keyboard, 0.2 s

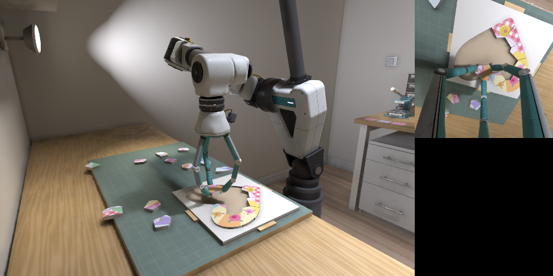R 7 307 590, 0 100 1, 33 1 -94, 39, tips 0 -25 199, 22 13 199, -23 13 199. Base. Camera 1169, -1 28 96, 100 3 0

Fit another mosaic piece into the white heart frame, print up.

> d24 f8 s27 e2 x15
